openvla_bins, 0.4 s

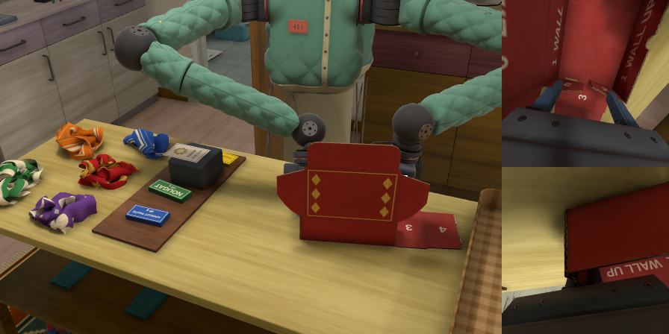R 134 114 1325, -6 100 -4, 98 5 -17, 9. L 341 80 1261, -7 85 53, 17 -51 84, 82. Base. Camera 825, -4 -85 -52

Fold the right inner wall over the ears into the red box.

128 133 132 128 128 128 19 128 127 128 128 128 128 191 128 128 128
